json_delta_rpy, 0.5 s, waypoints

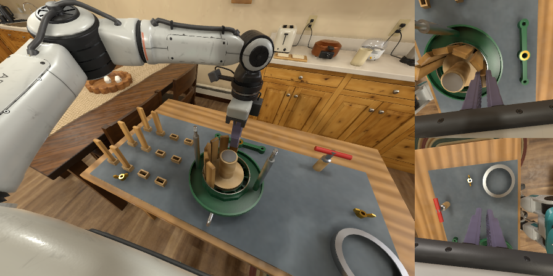R 380 -330 313, 0 0 -100, -93 36 0, 12. L 476 31 178, 0 0 -100, 99 -11 0, 10. Base. Head 17 46. Camera 147 24 520, 67 21 -72, 29 -96 0

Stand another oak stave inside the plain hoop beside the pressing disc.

{"right": {"position": {"x": -0.2, "y": -0.3, "z": 0.0}}, "left": {"position": {"x": 0.1, "y": -0.1, "z": 0.4}, "rotation": {"roll": 0.0, "pitch": 0.1, "yaw": 0.0}, "grip": 0.20}}
